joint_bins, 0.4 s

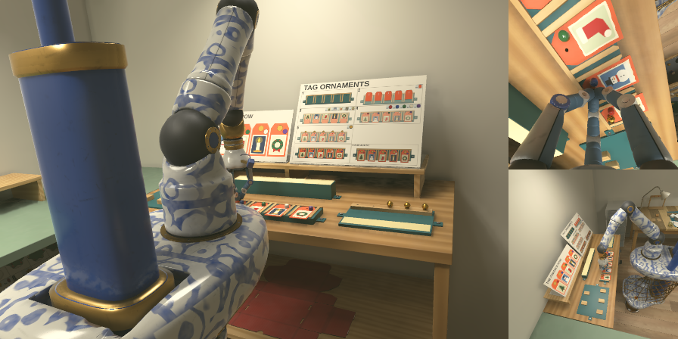R joints 2 39 29 112 -31 37 -74, 461 155 895, 0 0 -100, -50 86 0, 1, tips 0 -6 147, 8 5 148, -8 5 147. Torso joints 585. Base. Camera -490 -428 1248, 85 47 -24, 46 -88 -9

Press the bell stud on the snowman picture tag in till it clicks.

132 120 133 129 133 135 124 0 128 128 128 128 128 128 128 128 128 128 128 128 128
